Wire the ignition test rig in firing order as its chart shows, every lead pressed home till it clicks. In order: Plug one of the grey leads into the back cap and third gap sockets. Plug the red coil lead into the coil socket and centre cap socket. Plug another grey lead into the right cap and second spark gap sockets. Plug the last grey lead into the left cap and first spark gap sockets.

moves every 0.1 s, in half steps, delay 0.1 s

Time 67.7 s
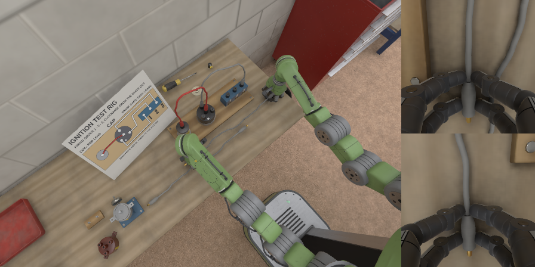C572 R582767387500600500437500577003t518490647i518509646m482513646r482487646e623717323 L483767307500600501564501423003t519509646i518490646m482488646r482514645e536715251

R507488490500504504500 L507486490503498499500
R517464482501508510500 L515464481509494500500
R527434471504514518500e535516473 L525436470516490500500
R535414460504516522500e541510470 L533416459519486499500e512492477
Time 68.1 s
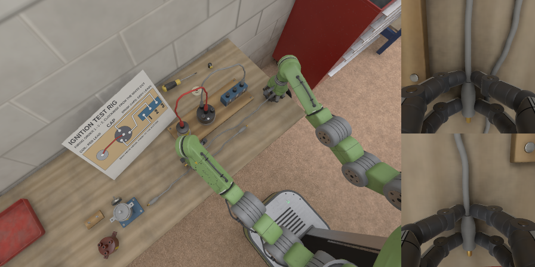C572 R583763385495600501440496580003t518490647i518509646m482513646r482487646e628719319 L484763305500600505566504425003t519509646i518490646m482488646r482514645e539715246

R533410459502518526500 L534410462522484498500
R523416465501520528500 L533416472526482498500
R506430476501522528500e519490485 L530428491527480496500e526478460
R492444485501522528500 L525442509528480495500
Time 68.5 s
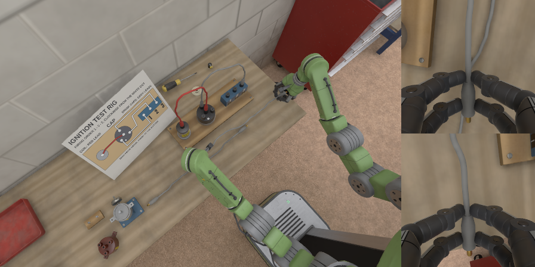C572 R588744377475597506454482587003t518490647i518509646m482513646r482487646e636718312 L492744298498597523575516436003t519509646i518490646m482488646r482514645e546714236

R481456490501522528500 L522454523530480496500
R474460493503522529500e515498481 L520460531529480497500e510526494
R472462494504520530500e509492487 L520462534529480497500e508532498
R472464494504520530500 L520464534529480497500
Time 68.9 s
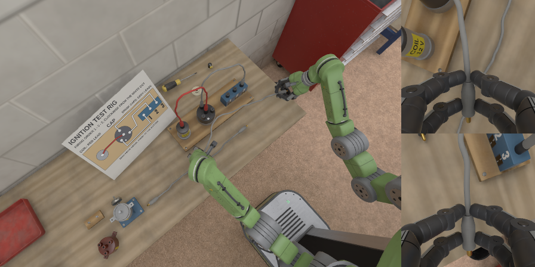C572 R583735376457589514474473593003t518490647i518509646m482513646r482487646e639719307 L496734305496590543584526453003t519509646i518490646m482488646r482514645e549717233

R472464494504522531500 L520464534530480498500
R472466494502522530500 L520466534530482498500
R469470495503520529500 L520470535530482498500
R468472496504520530500 L519470537530480498500
